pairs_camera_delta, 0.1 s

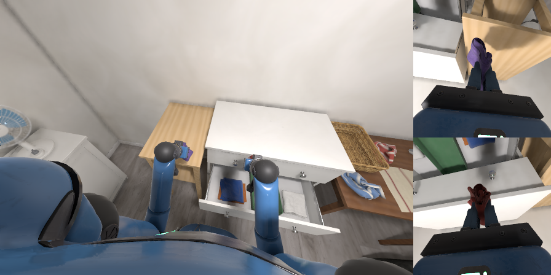R 214 124 662, 12 7 99, -98 -16 13, 16. L -119 66 708, 12 7 99, -98 -16 12, 12. Base. Head 11 52. Camera 1054, 0 -62 -78

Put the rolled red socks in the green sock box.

R: position x=+2 y=+1 z=+0 rotation rx=+0.1 ry=-0.2 rz=+0.0 grip=-7 | L: position x=+2 y=+0 z=-1 rotation rx=+0.1 ry=-0.2 rz=-0.1 grip=-6 | base forward=+0 left=-2 turn_left=+0.0
